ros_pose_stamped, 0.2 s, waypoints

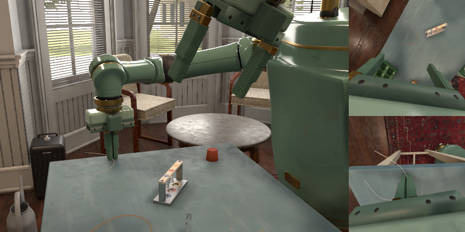R 575 -174 872, -1 1 -100, -98 -20 0, 2. L 478 234 1134, 38 -20 -90, -89 -34 -30, 110. Camera 653 650 1219, -27 -92 -29, -96 28 0
right_pose: {position: {x: 0.5752, y: -0.1739, z: 0.8721}, orientation: {x: -0.774, y: 0.633, z: 0.005, w: 0.001}}
right_gripper: {position: 0.0024}
left_pose: {position: {x: 0.4783, y: 0.2343, z: 1.1345}, orientation: {x: -0.788, y: 0.574, z: -0.221, w: 0.032}}
left_gripper: {position: 0.1100}

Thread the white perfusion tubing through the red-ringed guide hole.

right_pose: {position: {x: 0.5753, y: -0.1787, z: 0.8699}, orientation: {x: -0.766, y: 0.643, z: 0.003, w: -0.004}}
right_gripper: {position: 0.0062}
left_pose: {position: {x: 0.4787, y: 0.2339, z: 1.1344}, orientation: {x: -0.788, y: 0.574, z: -0.221, w: 0.032}}
